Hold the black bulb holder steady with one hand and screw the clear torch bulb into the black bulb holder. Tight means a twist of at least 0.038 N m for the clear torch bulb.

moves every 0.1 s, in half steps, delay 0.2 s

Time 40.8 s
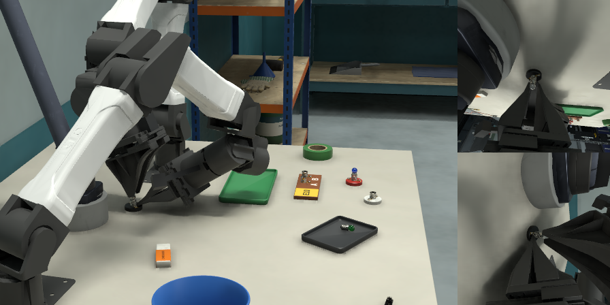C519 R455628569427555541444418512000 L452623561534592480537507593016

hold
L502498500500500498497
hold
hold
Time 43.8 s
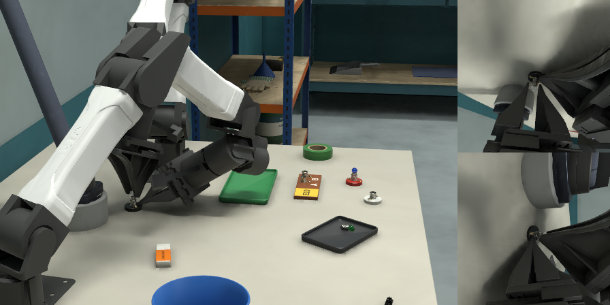C519 R454628569427555541444418512000 L451622560472589464580501440019

L501500496500360508500
L503500497501360506500
L503498495501358506500
L503500495501358504500
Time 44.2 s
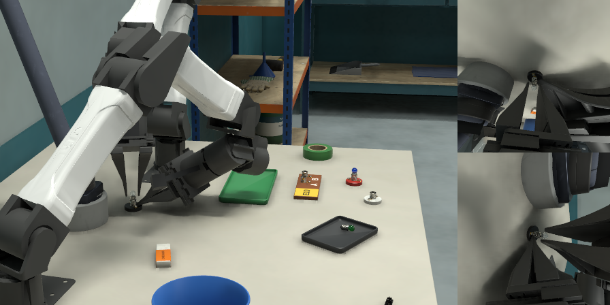C519 R454628569427555541444418512000 L451623560500590456599505510019

L503500495501366504497
L505500497500402502500
L503500497500444500500
L501500498500478498497
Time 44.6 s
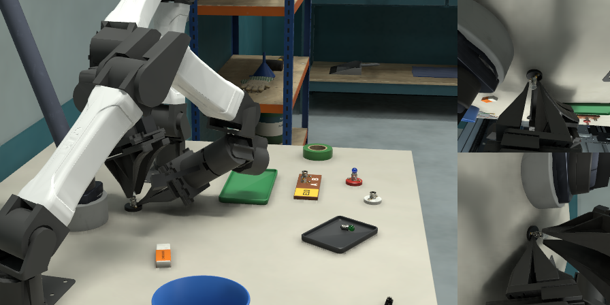C519 R454628569427555541444418512000 L452623561531592475550507586019

hold
L501498498498500499497
L500498498
L500498498498500500497
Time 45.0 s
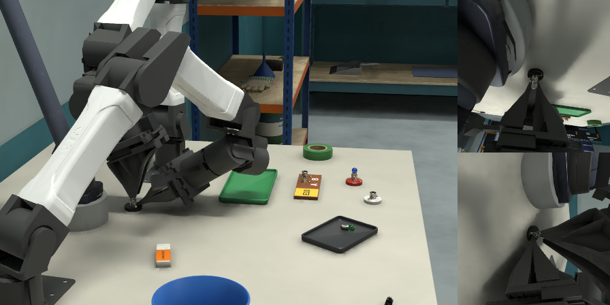C519 R454628569427555541444418512000 L452623560536592483528507596013

hold
hold
L496500501500548498500
L495500503498594499500
